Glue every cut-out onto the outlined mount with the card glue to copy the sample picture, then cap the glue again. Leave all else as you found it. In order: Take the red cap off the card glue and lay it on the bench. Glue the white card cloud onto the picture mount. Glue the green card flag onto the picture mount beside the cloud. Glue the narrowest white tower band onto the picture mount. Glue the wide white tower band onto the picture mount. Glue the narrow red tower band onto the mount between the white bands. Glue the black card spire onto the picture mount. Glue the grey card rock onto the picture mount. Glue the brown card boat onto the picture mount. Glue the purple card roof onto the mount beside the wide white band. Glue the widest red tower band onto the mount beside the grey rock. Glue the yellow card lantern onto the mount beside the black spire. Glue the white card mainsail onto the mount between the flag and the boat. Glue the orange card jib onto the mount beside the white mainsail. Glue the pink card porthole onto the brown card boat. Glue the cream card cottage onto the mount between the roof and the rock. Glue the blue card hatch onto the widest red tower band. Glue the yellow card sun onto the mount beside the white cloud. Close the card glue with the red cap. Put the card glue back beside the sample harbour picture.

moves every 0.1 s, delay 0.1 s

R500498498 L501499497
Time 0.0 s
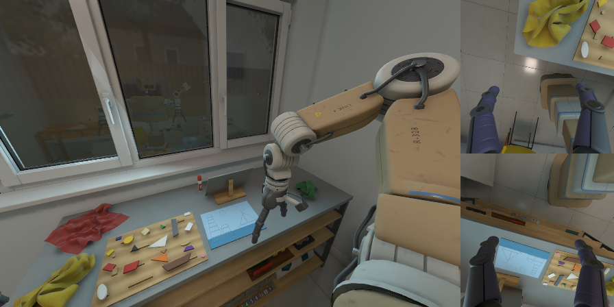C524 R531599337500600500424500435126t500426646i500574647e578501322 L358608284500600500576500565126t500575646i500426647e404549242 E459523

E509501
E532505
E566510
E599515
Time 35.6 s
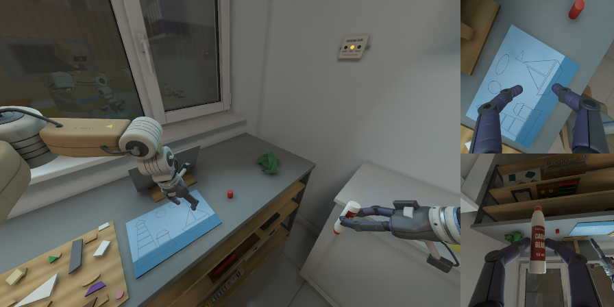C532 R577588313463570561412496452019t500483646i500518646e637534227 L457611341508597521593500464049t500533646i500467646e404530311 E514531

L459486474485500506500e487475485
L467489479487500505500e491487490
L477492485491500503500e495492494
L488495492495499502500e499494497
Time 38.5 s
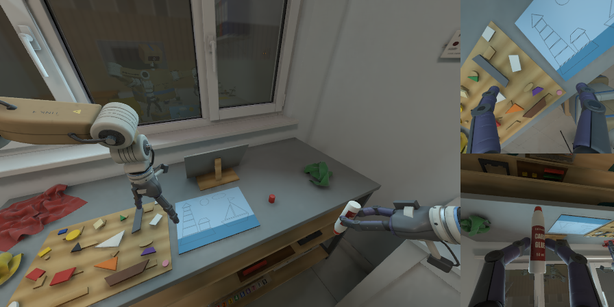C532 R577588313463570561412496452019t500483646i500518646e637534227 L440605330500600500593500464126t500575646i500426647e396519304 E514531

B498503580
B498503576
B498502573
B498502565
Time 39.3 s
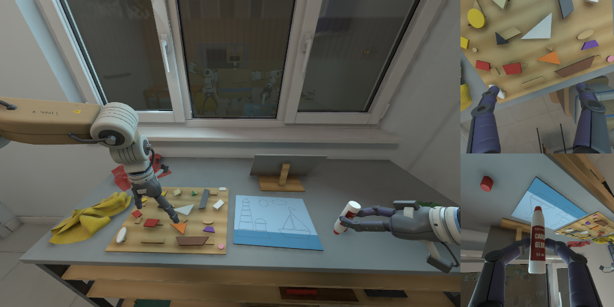C532 R577588313463570562412496452019t500483646i500518646e637534227 L440605330500600500593500464126t500575646i500426647e396519303 E514531

B500500516
hold
hold
hold
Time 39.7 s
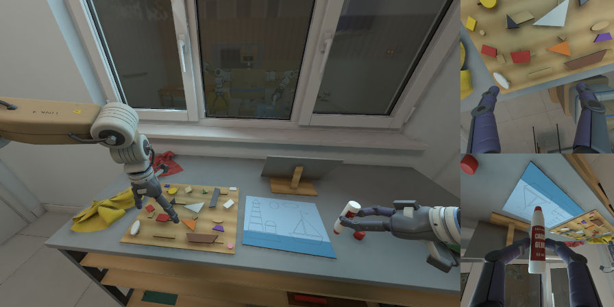C532 R577588313463570562412496452019t500483646i500518646e637534227 L440605330500600500593500464126t500575646i500426647e396519304 E514531

hold
R498507502 L498499498t500496500i500504500
R497516507 L498499498t500487500i500512500
R497525511
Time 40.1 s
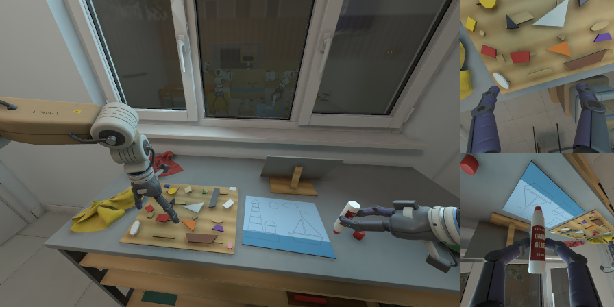C532 R577589314463570562412496452019t500483646i500518646e637535227 L440605330500600500593500464126t500574646i500427647e396519304 E514531

R496530513 L499499499t500490500i500510499
R496531512 Lt500493500i500510499
R496527511 Lt500495500i500511500
R497520508 Lt500495500i500512500
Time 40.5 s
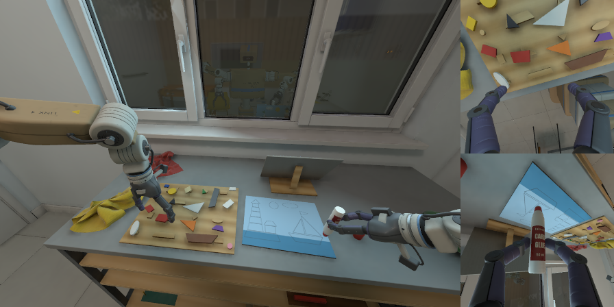C532 R576603320463570561412496452019t500483646i500518646e635541235 L439605330500600500593500464099t500559646i500443647e396519303 E514531

R498514504 Lt500494500i500512499
R499507502 Lt500493500i500512495
R499502501 Lt500492500i500512490
Lt500492500i500513486
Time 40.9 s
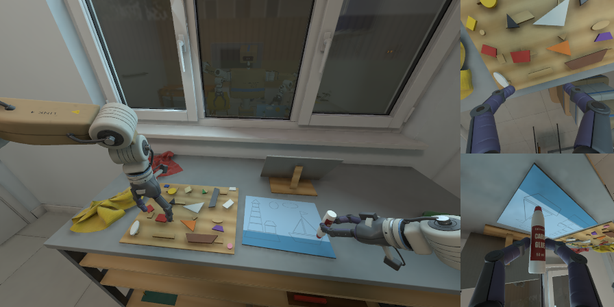C532 R575608322463570562412496452019t500483646i500518646e635543237 L439605330500600500593500464080t500552646i500456645e396519303 E514531

Lt500492497i500511489
Lt500492493i500510493
Lt500492490i500508497
Lt500488487i500505499
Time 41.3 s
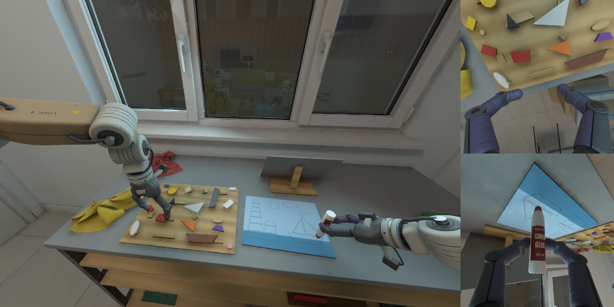C532 R575609322463570562412496452019t500483646i500518646e635544237 L439605330500600500593500464054t500542643i500471632e396519303 E514531

R500498499500500499500 Lt500490490
Lt500492494
Lt500494498
Lt500500502i500501500
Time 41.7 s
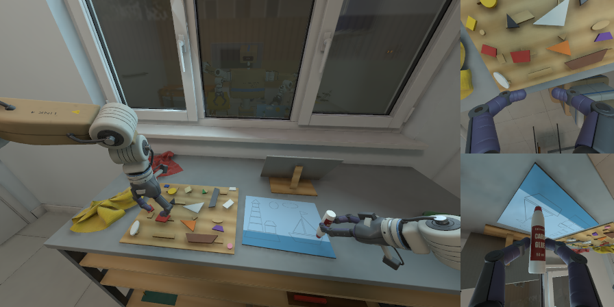C532 R575609322464570562412497452019t500483646i500518646e634543238 L439605330500600500593500464037t500529630i500476631e396519303 E514531

Lt500503503i500506498
Lt500498499i500501500
R498500499 Lt500496498i500499500
R497502499500500499500
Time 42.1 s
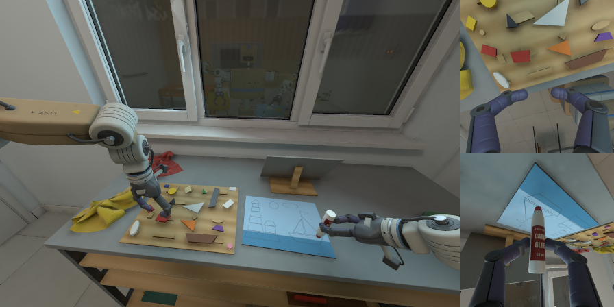C532 R575609322464570562412497452019t500483646i500518646e634543238 L439605330500600500593500464032t500528631i500478630e396519303 E514531

R497504500
R497503500499501498500
R496503500
R497503499500500499500
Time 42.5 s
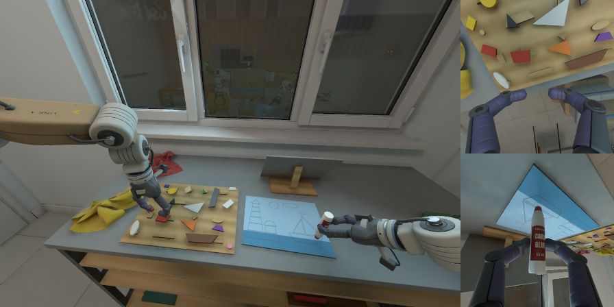C532 R574611322466571561412498452019t500483646i500518646e633544240 L439605330500600500593500464032t500525630i500476630e396519303 E514531

R499504499e498499504
R500504499
R500503499
R500503499
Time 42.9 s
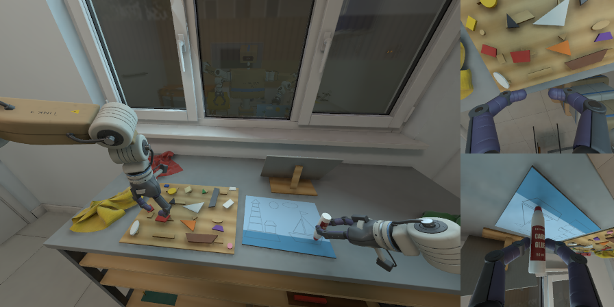C532 R573612322466571561412499452019t500483646i500518646e633543241 L439605330500600500593500464032t500525630i500476630e396519303 E514531

R500502499
R499501499
R499501499
R500501499
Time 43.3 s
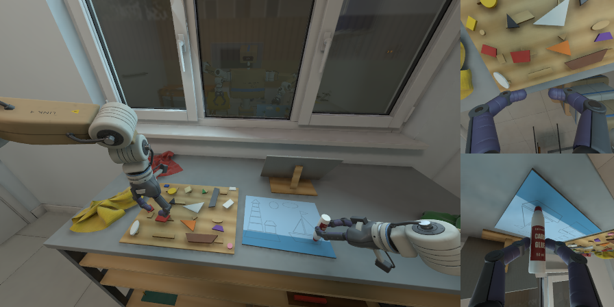C532 R573614322466571561412499452019t500483646i500518646e633544241 L439605330500600500593500464032t500525630i500476630e396518303 E514531

R500501499
R500501499
R500498499
hold
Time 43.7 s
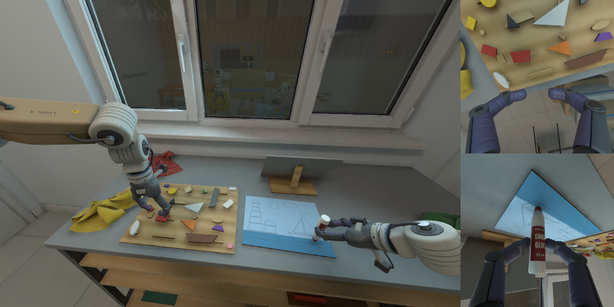C532 R573615323466571561412499452019t500483646i500518646e633545241 L439605330500600500593500464032t500525630i500476630e396519303 E514531

hold
R499499499
hold
hold
R500491499
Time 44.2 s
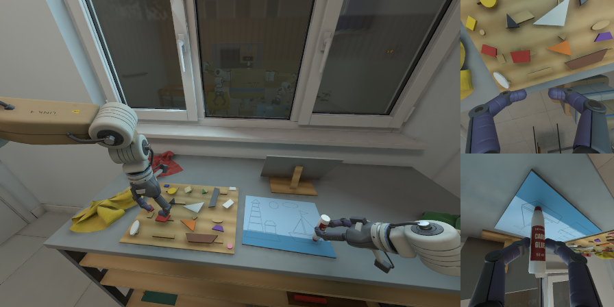C532 R573614323466571561412499452019t500483646i500518646e633545241 L439605330500600500593500464032t500525630i500476630e396518303 E514531

R500484499
R499487499
R499494499
hold
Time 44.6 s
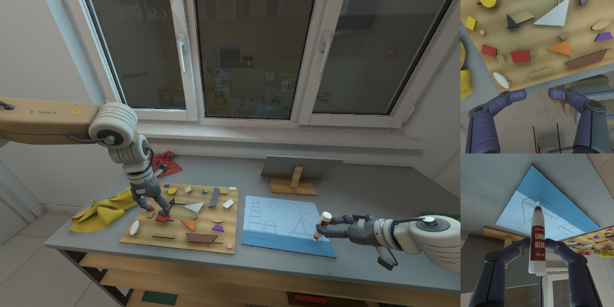C532 R573611322466571561412499452019t500483646i500518646e633543240 L439605330500600500593500464032t500525630i500476630e396519303 E514531

hold
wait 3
R501499499
hold
hold
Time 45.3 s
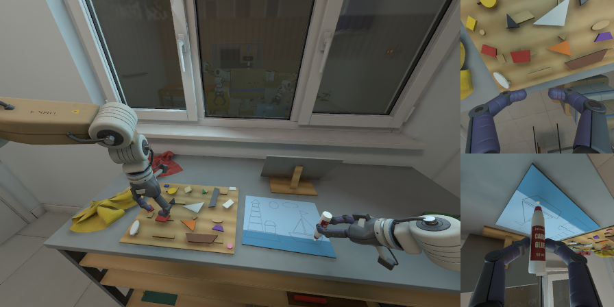C532 R573611322466571561412499452019t500483646i500518646e633543240 L439605330500600500593500464032t500525630i500476630e396518303 E514531

hold
R487499501
R474500504499500499500
R467502505
R470505504
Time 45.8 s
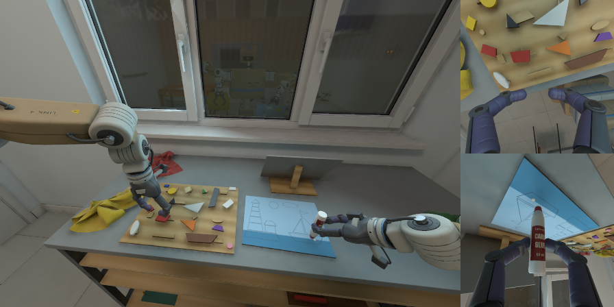C532 R568611324466572561412499452019t500483646i500518646e631543245 L439605330500600500593500464032t500525630i500476630e396519303 E514531

R481508501
R494507500
R500499499
R498490498
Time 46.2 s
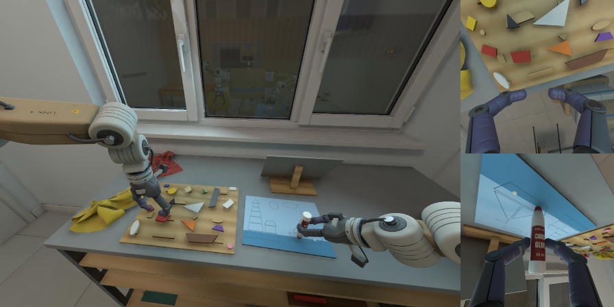C532 R560614325467572560412499453019t500483646i500518646e627544252 L439605330500600500593500464032t500525630i500476630e396518303 E514531

R484489499e491492512
R470494500e482493523
R462497500e476497528
R461499500e473500528
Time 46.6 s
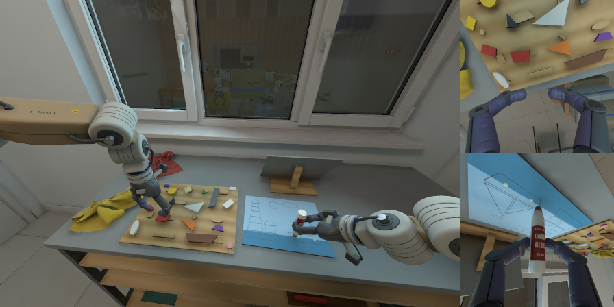C532 R554611325466572561412499452019t500483646i500518646e623542256 L439605330500600500593500464032t500525630i500476630e396518303 E514531

R462501499e473501527
R465503499e473502524
R477506499e482505516
R492506499e495506506
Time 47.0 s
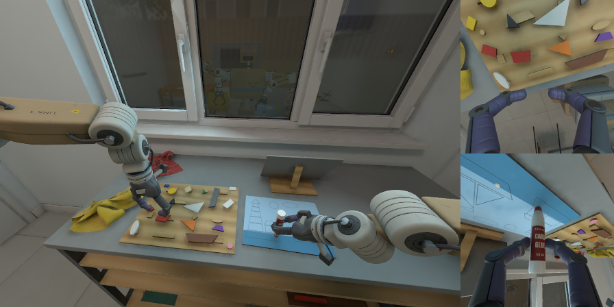C532 R538612325467572560412499452019t500483646i500518646e612542267 L439605330500600500593500464032t500525630i500476630e396518303 E514531

R501499498e501501500
R499490499e499496501
R485490501e486495509
R470495503e473497518
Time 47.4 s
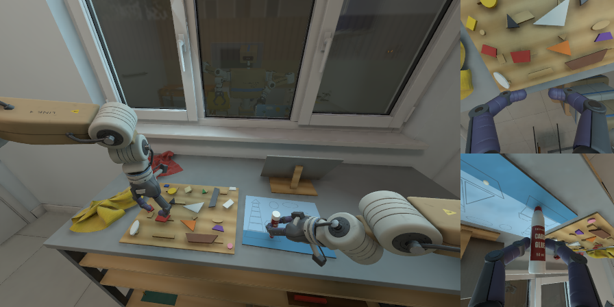C532 R536613325467572561412499452019t500483646i500518646e610542269 L439605330500600500593500464032t500525630i500476630e396518303 E514531

R463499505e465499520
R465502504e468503518
R479505501e480506510
R493507499i500468482e494508504
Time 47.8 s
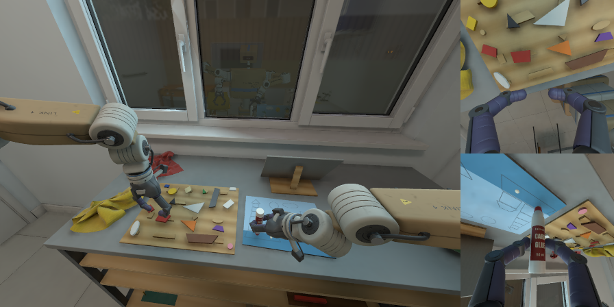C532 R522613328467572560412499452019t500483646i500518646e597542276 L440606330500600500593500464032t500525630i500476630e396519303 E514531

R501499499e501500501
R503491501
R507492512
R512498523
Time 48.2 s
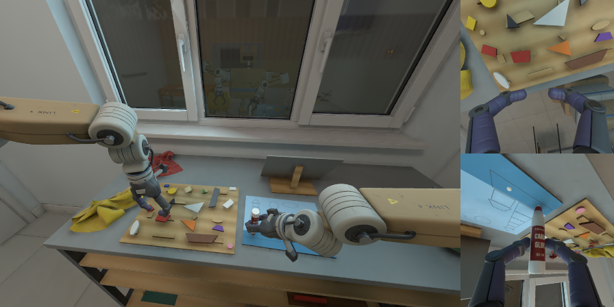C532 R520613328467572560412499452019t500482646i500518646e595542277 L440605330500600500593500464032t500525630i500476630e396518303 E514531

R510504518
R504506506
R501499499
R501491500
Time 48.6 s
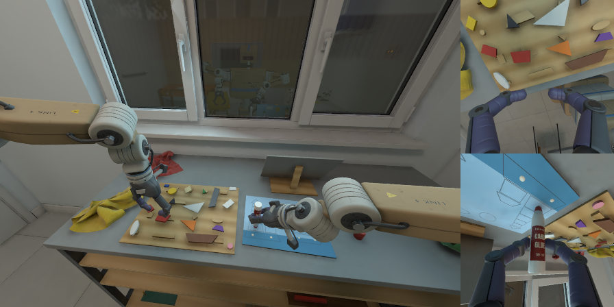C532 R523614335467572560412499452019t500482646i500518646e597544276 L439605330500600500593500464032t500525630i500476630e396518303 E514531

R503492513
R504498524
R503504519
R502506506
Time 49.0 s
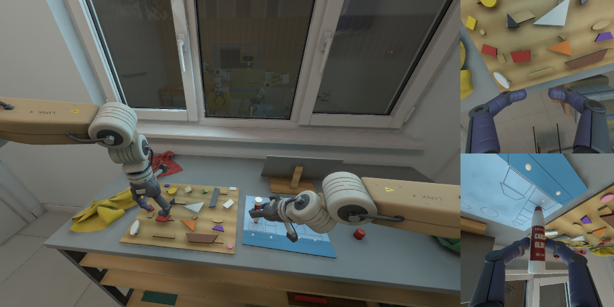C532 R524613340467572560412499452019t500482646i500518646e596543277 L439605330500600500593500464032t500525630i500476630e396518303 E514531

R501499499
R501491500
R502492511
R504498521e493500503
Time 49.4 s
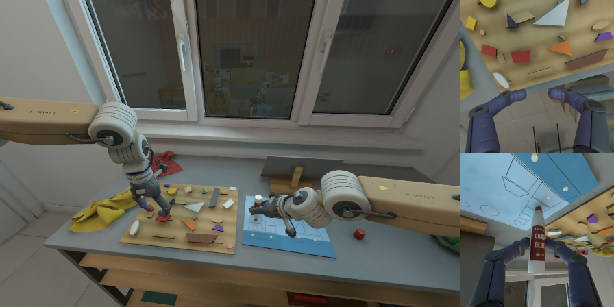C532 R525613342467572560412499452019t500482646i500518646e596544277 L439605330500600500593500464032t500525630i500476630e396518303 E514531

R503504517e493503503
R502506505e498505501
R501499499e501502500
R501490498e500495500
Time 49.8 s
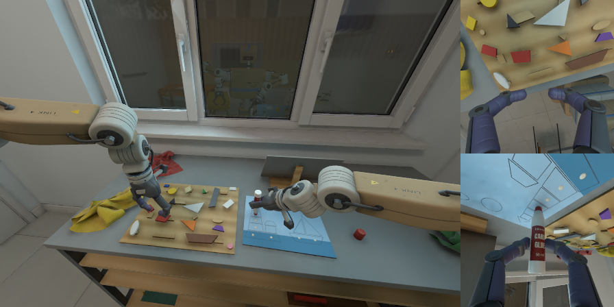C532 R526615349466572560412499452019t500482646i500518646e594545278 L440605330500600500593500464032t500525630i500476630e396518303 E514531

R500490499
hold
hold
R501499498
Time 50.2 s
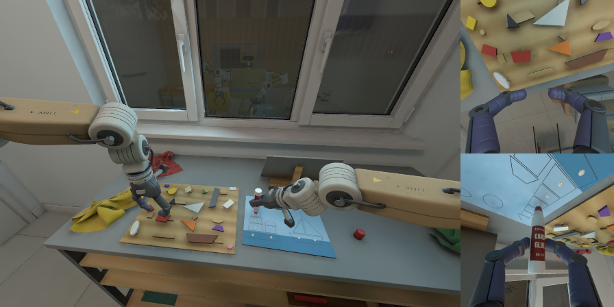C532 R526612349467572560412499452019t500482646i500518646e594543278 L439605330500600500593500464032t500525630i500476630e396519303 E514531

R501499500
R503500510501499501500
R505501518
R505505514
R502506505
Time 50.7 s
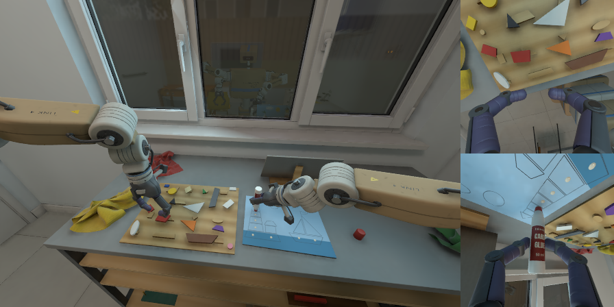C532 R527613353465572561413499452019t500482646i500518646e593544278 L439605330500600500593500464032t500525630i500476630e396519303 E514531

R500498499
R500490501
R503492517i500469484
R506498532
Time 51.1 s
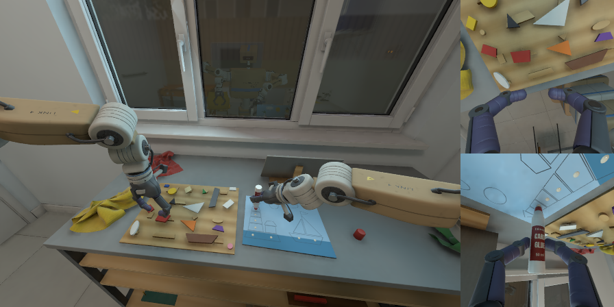C532 R527613355465572561413499452019t500482646i500518646e592545278 L439605330500600500593500464032t500525630i500476630e396519303 E514531

R505504525
R502506508
R502498499
R502490495
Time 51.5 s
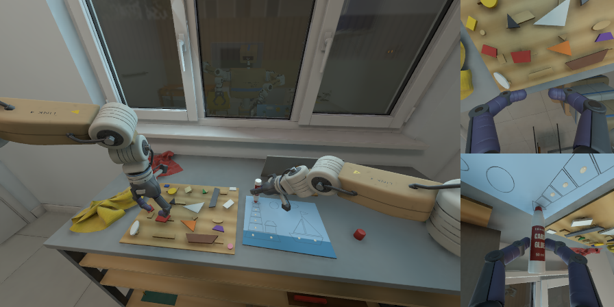C532 R528615364465572560413499451019t500482646i500518646e586547280 L440606330500600500593500464032t500525630i500476630e396518303 E514531

R507490482
R513494467e530491490
R517497459
R517499458
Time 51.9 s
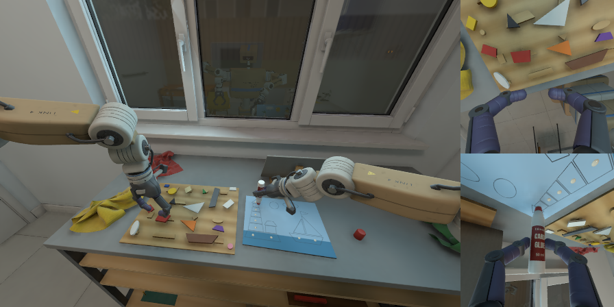C532 R532611355466571561412499452019t500482646i500518646e597543276 L440605330500600500593500464032t500525630i500476630e396518303 E514531

R516502457
R515504460
R510507474
R504507490
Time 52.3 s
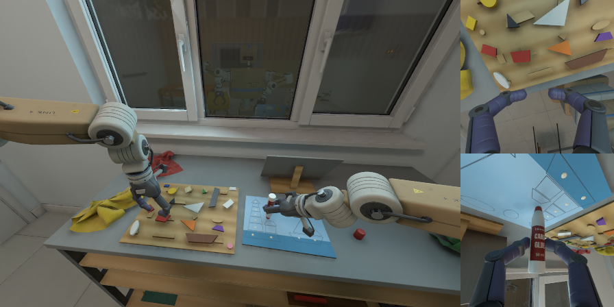C532 R537612341466571561412499452019t500482646i500518646e607543271 L439605330500600500593500464032t500525630i500476630e396518303 E514531

R501500498
R502491501
R513489509
R525493519
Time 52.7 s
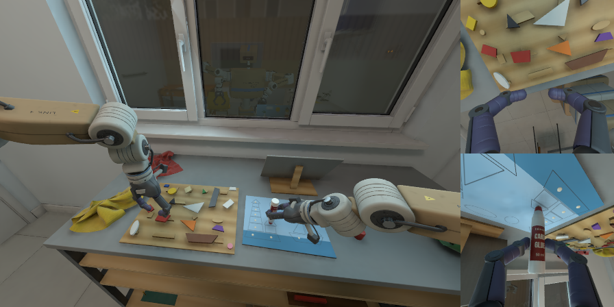C532 R539613339465571561413499452019t500482646i500518646e609544269 L439605330500600500593500464032t500525630i500476630e396518303 E514531

R531497523e505499496
R531499523e504499497
R532499524e501500499
R532499525
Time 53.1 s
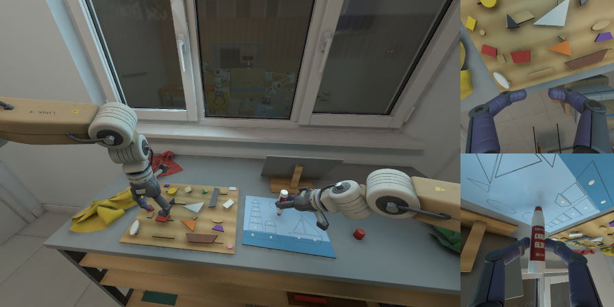C532 R550612348465572560413499451019t500482646i500518646e611543268 L439605330500600500593500464032t500525630i500476630e396518303 E514531

R531500523
R529503521
R519505514
R506506504
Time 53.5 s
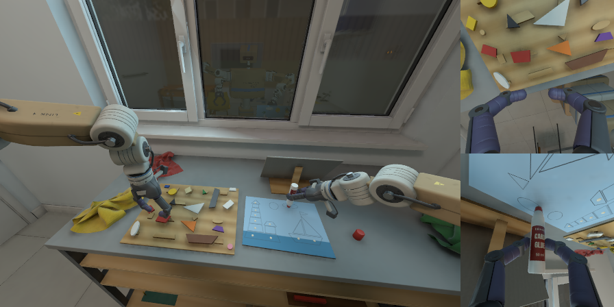C532 R563614358465572560413498451019t500482646i500518646e611545268 L439606330500600500593500464032t500525630i500476630e396519303 E514531

R500499499
R501490497
R510490489
R518495480
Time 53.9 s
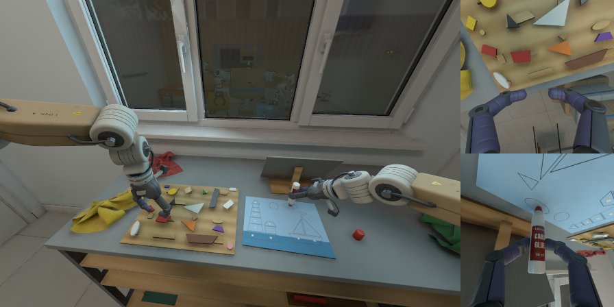C532 R565614360465572561413499451019t500482646i500518646e611545268 L439606330500600500593500464032t500525630i500476630e396519303 E514531

R523499476
R522502477
R513506486
R505507494
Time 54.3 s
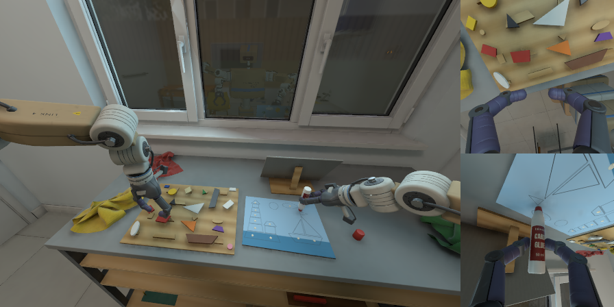C532 R574614350466571561412499452019t500482646i500518646e621545259 L439606330500600500593500464032t500525630i500476630e396519303 E514531

R500499499
R499491499
R500491499
R500495499
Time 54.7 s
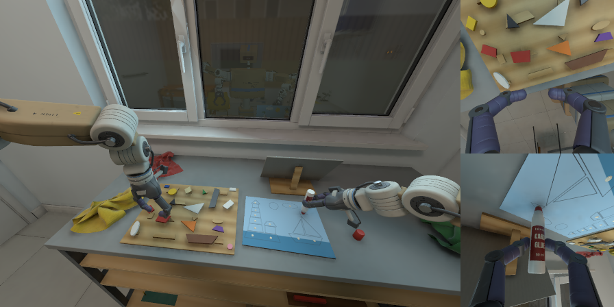C532 R574614350465572561412499452019t500482646i500518646e621545259 L439606330500600500593500464032t500525630i500476630e396519303 E514531

hold
hold
R500488499 L490502501500493500500t500499499i500502499
R500478496 L478507503500485500500t500495498i500508497
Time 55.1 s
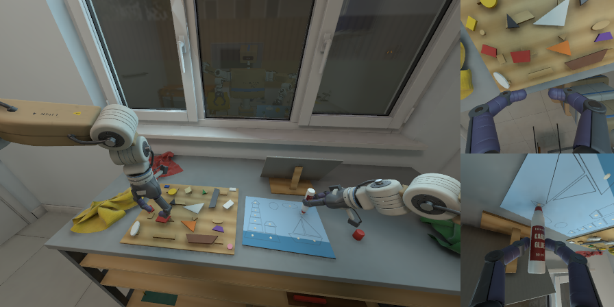C532 R574613350465572561413499452019t500482646i500518646e621545259 L439606330500600500594500465032t500525630i500476630e396519303 E514531

R500472486 L466511504500477500500t500498499i500503499
R501471475 L460514506500472500500t500494498i500510497
R502474465 L460514506501472500500t500501501i500497502
R503478459 L464512506501474501500
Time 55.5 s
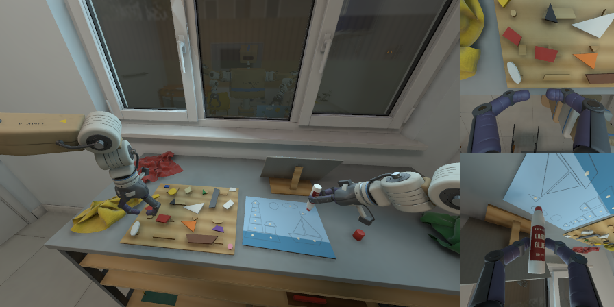C532 R575601341466571561412499452019t500482646i500518646e627538251 L423613333501600500600499504019t500520628i500484628e386526298 E514531

R504480456 L473508504500480501500t500503502
R504481457e516490468 L482505502500487500500
R504481456 L490503501501493500500
R503483458499500500500 L495500500501497501500
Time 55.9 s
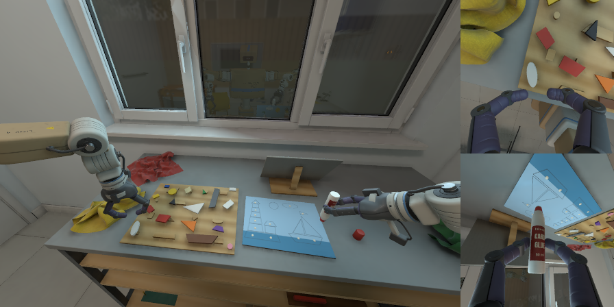C532 R576594325466571561412499452019t500482646i500518646e633535240 L414616335501600499597499525028t500523630i500478630e382529296 E514531

R503486466
R502490476
R501494487 L501499499500500500500
hold
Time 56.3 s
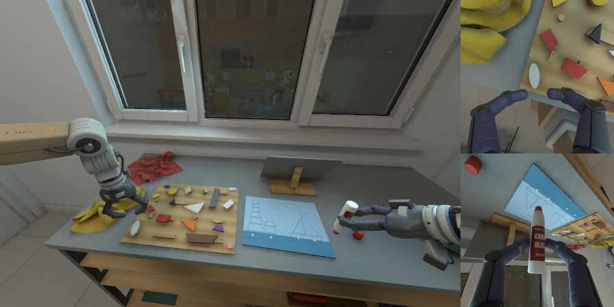C532 R577589313466571561412499452019t500482646i500518646e637533229 L413616335500600500596500527028t500523630i500478630e382529296 E514531

hold
hold
hold
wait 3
L499504499500500497500
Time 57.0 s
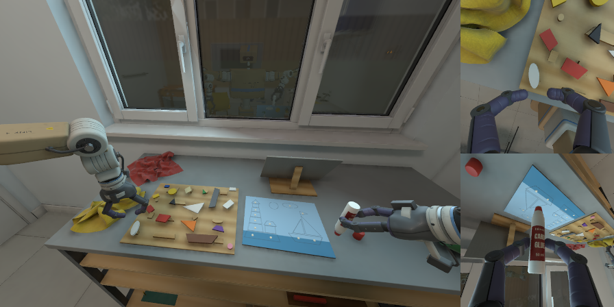C532 R577588313466572561412499452019t500482646i500518646e637533229 L414616335500600500596500527028t500523630i500478630e382529296 E514531

L498510499499499494500
L496516498498499491500
L495520498498499490500
L495520499498499490500
